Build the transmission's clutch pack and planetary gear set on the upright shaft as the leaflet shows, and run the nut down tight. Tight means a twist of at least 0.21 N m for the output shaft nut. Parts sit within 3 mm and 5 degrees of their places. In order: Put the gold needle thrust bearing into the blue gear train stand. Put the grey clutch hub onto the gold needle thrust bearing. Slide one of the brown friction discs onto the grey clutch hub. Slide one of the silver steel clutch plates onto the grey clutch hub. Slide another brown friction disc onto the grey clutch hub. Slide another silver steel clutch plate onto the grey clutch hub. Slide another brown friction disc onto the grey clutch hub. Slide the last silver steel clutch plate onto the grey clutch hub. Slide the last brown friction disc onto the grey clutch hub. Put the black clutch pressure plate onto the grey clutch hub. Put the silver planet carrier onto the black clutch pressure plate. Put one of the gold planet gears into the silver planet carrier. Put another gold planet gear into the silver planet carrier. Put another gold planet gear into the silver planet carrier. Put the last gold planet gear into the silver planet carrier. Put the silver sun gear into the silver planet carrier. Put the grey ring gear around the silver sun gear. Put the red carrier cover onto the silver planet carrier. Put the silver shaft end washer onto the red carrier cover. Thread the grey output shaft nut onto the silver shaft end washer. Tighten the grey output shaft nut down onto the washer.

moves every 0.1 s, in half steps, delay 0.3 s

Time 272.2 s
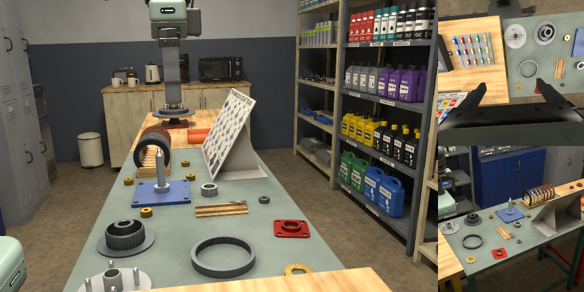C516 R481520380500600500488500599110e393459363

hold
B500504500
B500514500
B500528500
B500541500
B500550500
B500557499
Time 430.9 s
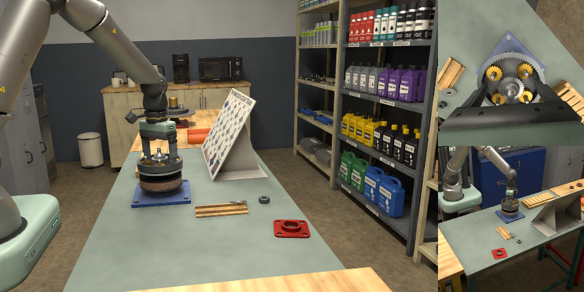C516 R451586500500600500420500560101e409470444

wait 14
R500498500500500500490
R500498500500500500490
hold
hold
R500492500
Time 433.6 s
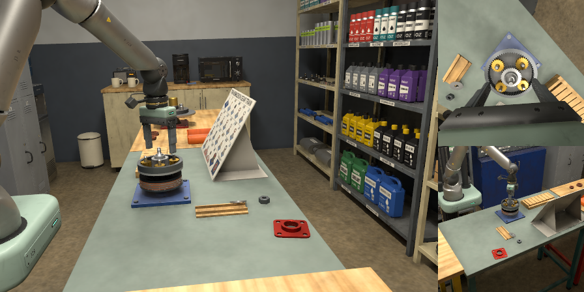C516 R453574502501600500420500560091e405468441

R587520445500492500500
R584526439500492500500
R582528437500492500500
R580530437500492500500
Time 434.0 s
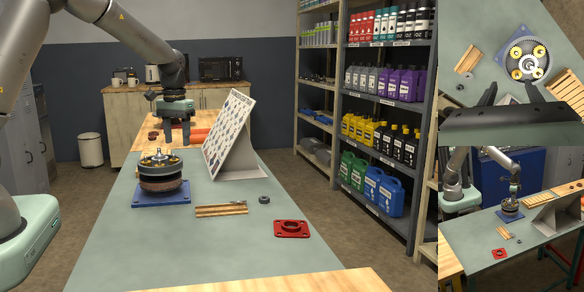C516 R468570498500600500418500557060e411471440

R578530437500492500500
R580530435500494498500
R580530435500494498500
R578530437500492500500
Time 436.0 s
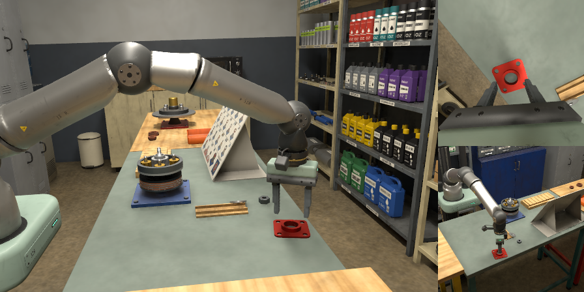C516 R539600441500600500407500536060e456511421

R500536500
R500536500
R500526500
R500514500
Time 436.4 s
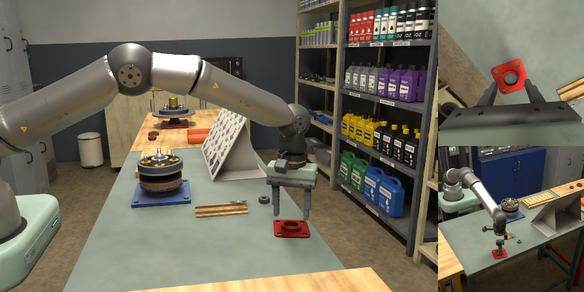C516 R539603441501600500407500536060e456512421

hold
hold
R500500500500500502460
R500500500500500502460
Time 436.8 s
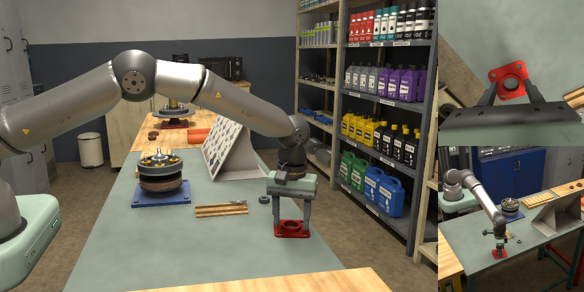C516 R539609441501600500407501536060e458515421

R500500502500500500460
R500500502500500498490
R500500500500500500490
R500500500500500500490
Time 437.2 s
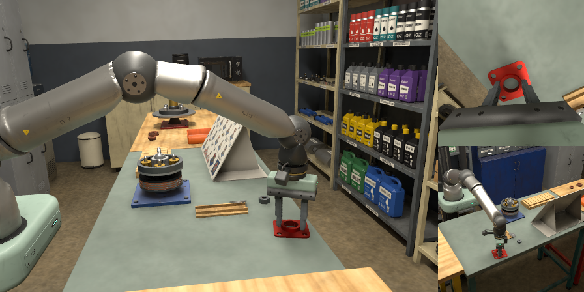C516 R539609441500600500407500536046e458515421

R500500500
R500500500500500500500
hold
hold
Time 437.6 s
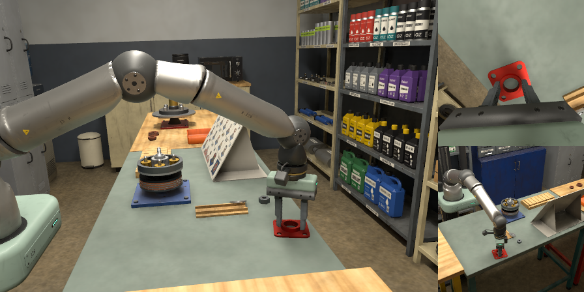C516 R539609441500600500407500536046e458515421

hold
R496484502
R490470507500502500500
R469460520500506500500
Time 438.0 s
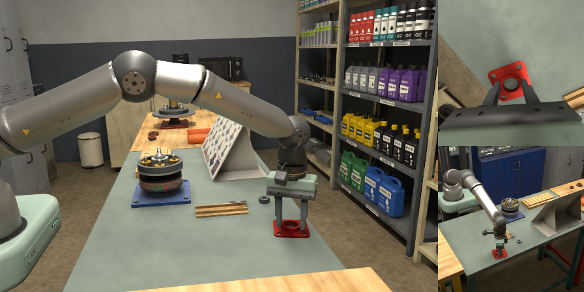C516 R539609441500600500407500536046e458515421

R448458535500510500500
R431454546500512500500
R425454552500514502500
R421456553500514502500
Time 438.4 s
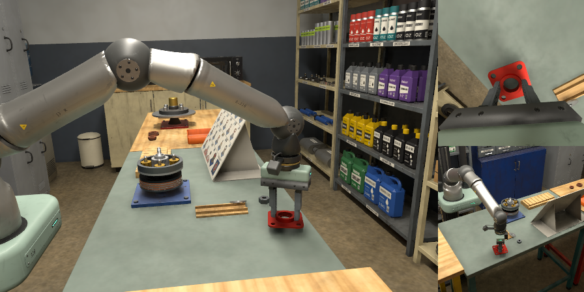C516 R534602444500600500408500539046e455509422

R419458553500514502500
R419458553500514500500
R421460555500514500500
R421460555500514502500
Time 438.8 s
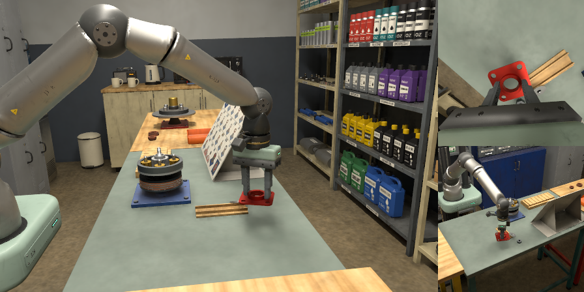C516 R517592456500600500412500548046e444493427

R421460555500514502500
R419458553500514500500
R419458553500514500500
R421460553500514502500
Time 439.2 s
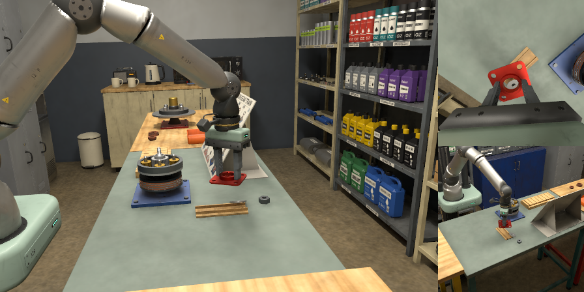C516 R500584468500600500418500557046e431481431

R421460555500514502500
R421460555500514500500
R419462553500514500500
R419464553500514502500
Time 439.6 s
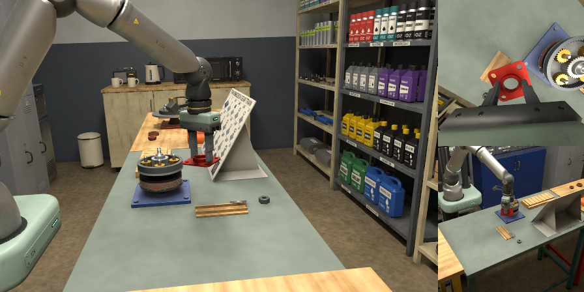C516 R482575480500600500425501566046e418473435

R419470555500514502500
R421482553500512500500
R431496548500512500500
R454514531
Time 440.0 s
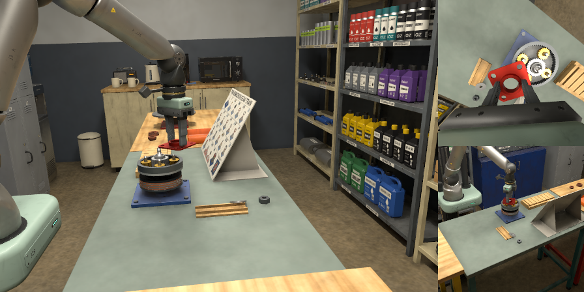C516 R464566492500600500433501574046e406467436

R479526515502504502500
R494520504
R498506500500500500500
R500500500
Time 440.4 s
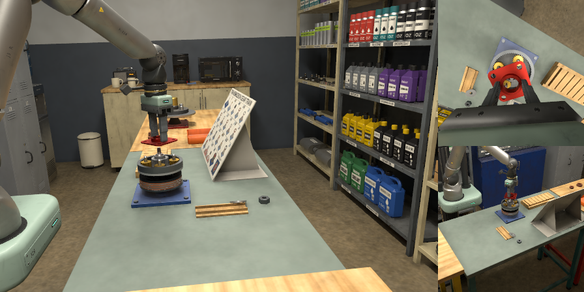C516 R451567500500600499438501578046e401466439

hold
hold
hold
R500514498
R502530498
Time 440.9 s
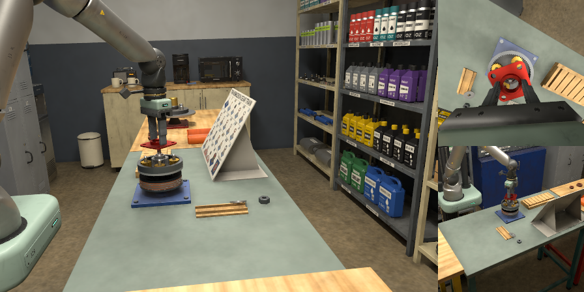C516 R451569501500600500438500579046e401466439

R502538500
R500536500
R498530498
R500522500
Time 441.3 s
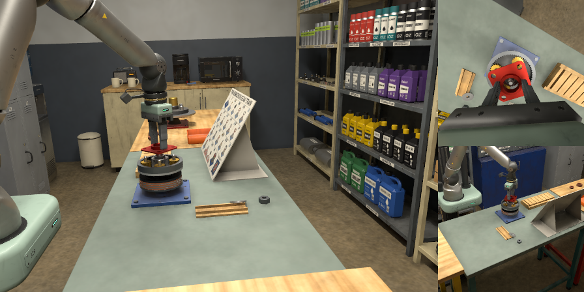C516 R451573500500600500438500579046e402467440

hold
R500502500
hold
hold
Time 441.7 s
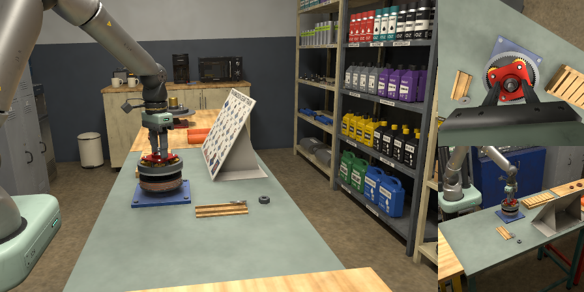C516 R451579500500600500438500579046e405468442

R500502500500500500512
hold
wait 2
R500488500
R500466500
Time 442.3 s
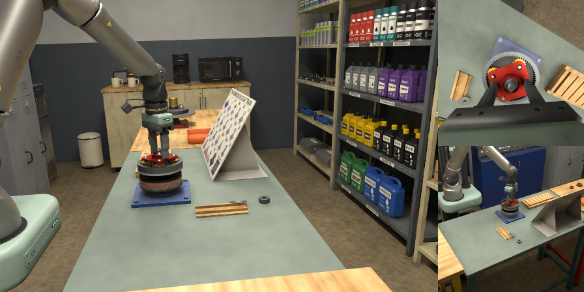C516 R451579500500600500438500579058e405468442

R508444496500496500500
R520430493498492500500
R541442484496484502504
R564470476492476502500
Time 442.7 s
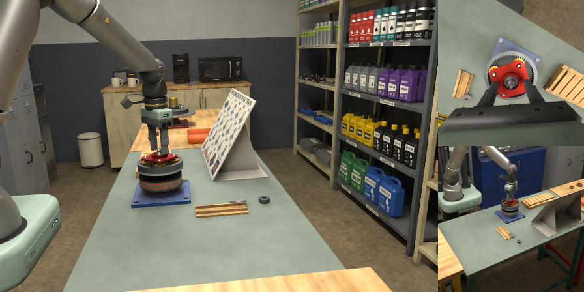C516 R451574500500600500438500578058e404468441

R582502471490470501500
R588526469490468501500
R588542467490466501500
R586550467490466501500
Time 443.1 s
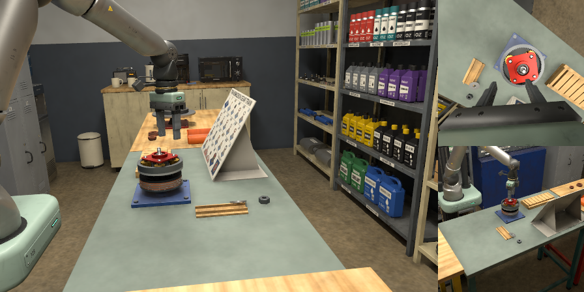C516 R462564496500600496427503569062e405467439

R584554469492468502500
R584556469492468502500
R582560471492470500500
R580562471492470500500
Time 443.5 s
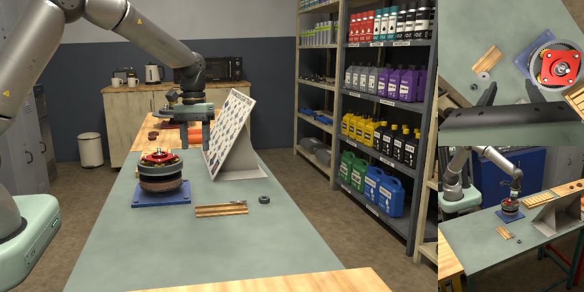C516 R481574489500599488412506548062e418475442

R576566472492472500500
R570572476492474500500
R551566483494480500500
R529554490498488500500
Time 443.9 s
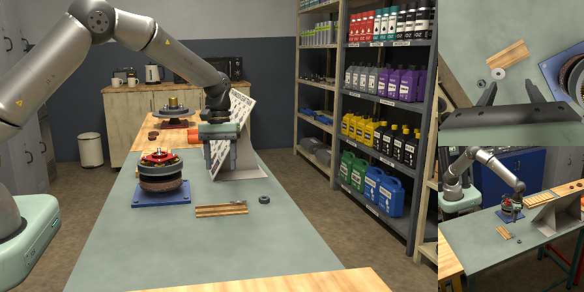C516 R499587482502598482403507525062e432486444

R512536497
R502516500
hold
hold
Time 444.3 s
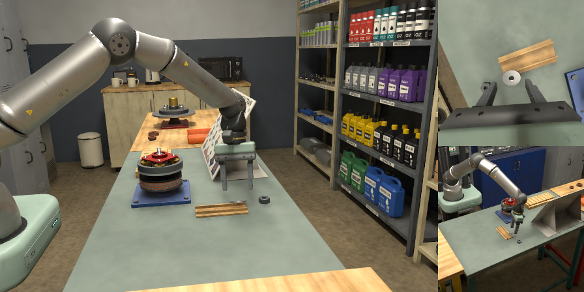C516 R509600479504598479401506513062e442498446

hold
R500510500496500498500
R500520500494500496500
R500528500
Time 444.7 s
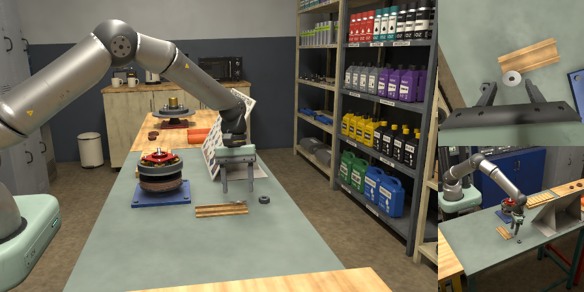C516 R509601479504598479401507513062e442498446

R498528500498500498500
R500520500
R500510500
R500504498
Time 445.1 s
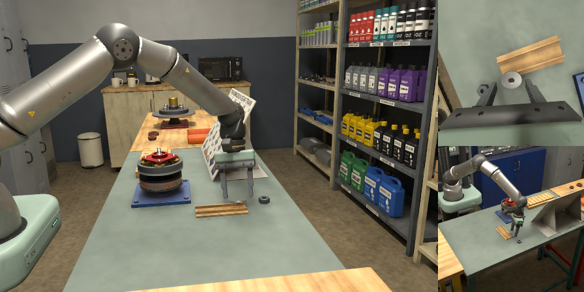C516 R509606479506597477401509513062e443500448

hold
hold
R500500500500500500460
R500500500500500500460
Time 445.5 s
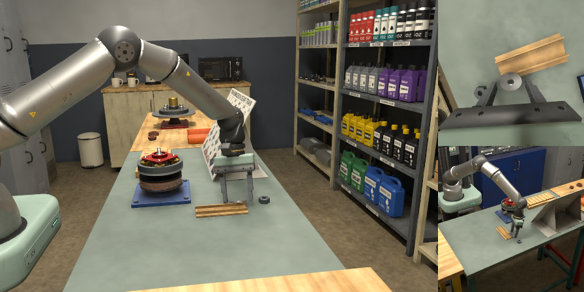C516 R509608479507597476401510513062e443501449

R500500500500500500460
R500500500500500500490
R500500500500500500490
R500500500500500500490
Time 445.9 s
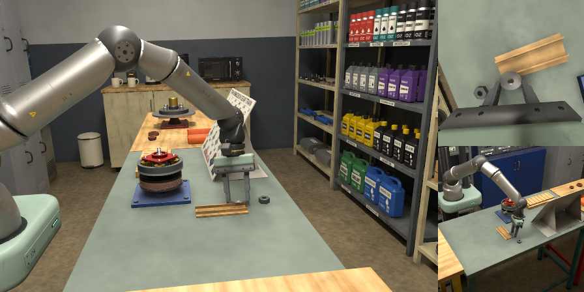C516 R509608479507597476401510513044e443501449

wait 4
R500476500
R496448502500498500500
R482422507502494502500
R467410514506490504500
R447412521510484505500
R430424528512480505500
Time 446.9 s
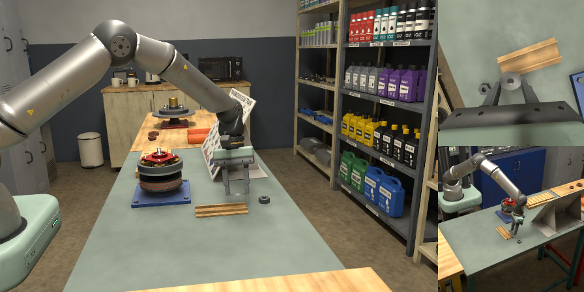C516 R508601479507597477401510511044e441498448

R416438533514476507500
R408450537515472509500
R404460538517470509500
R401466540517470509500
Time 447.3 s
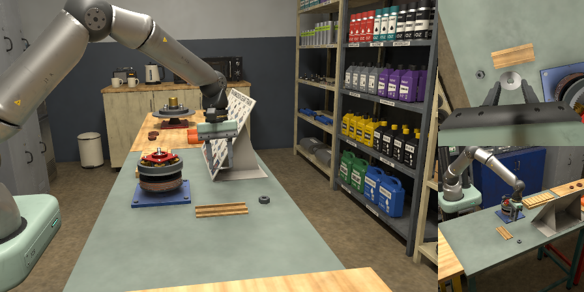C516 R495583485506599485400506499044e431485442

R400470538517470509500
R397472540519470511500
R402474538517472511500
R410480535515474509500
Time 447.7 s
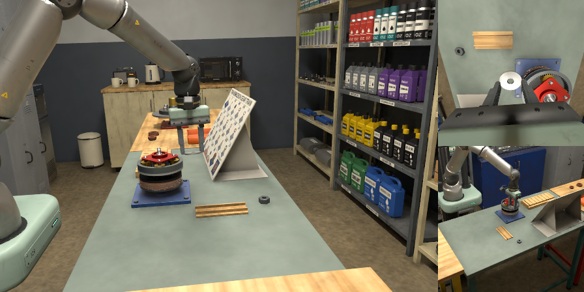C516 R474574493502600499403502477044e419474436

R434492524512480505500
R463504514508488504500
R486506505
hold
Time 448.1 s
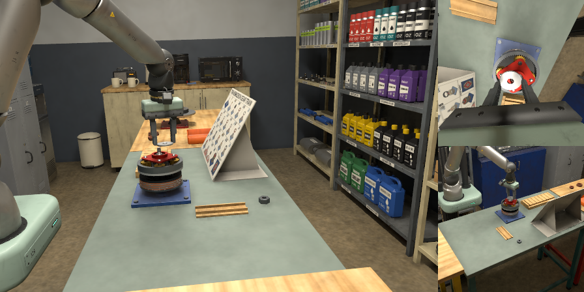C516 R453569501495599511409500458044e410467431

R500500502
hold
hold
hold
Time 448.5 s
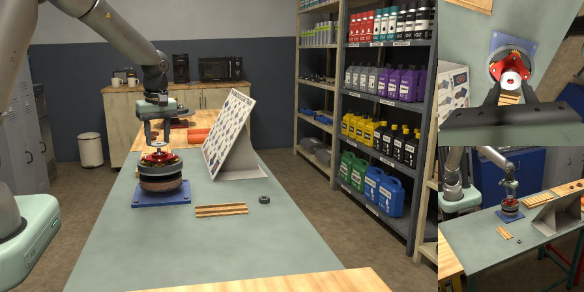C516 R450570502493599513411500455044e408467430

R500514500
R500526502
R500530502
R500528500
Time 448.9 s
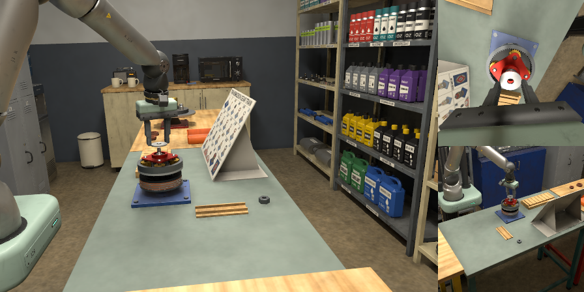C516 R450570502493599513411500455044e409467430

R502518500
hold
hold
R500502500500500498514
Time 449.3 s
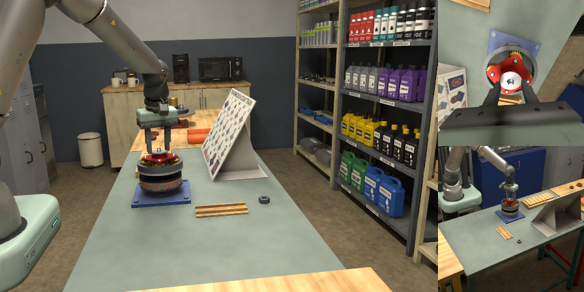C516 R450576502493599513411500455044e411468432

hold
R500502500500500500500
hold
R502488500
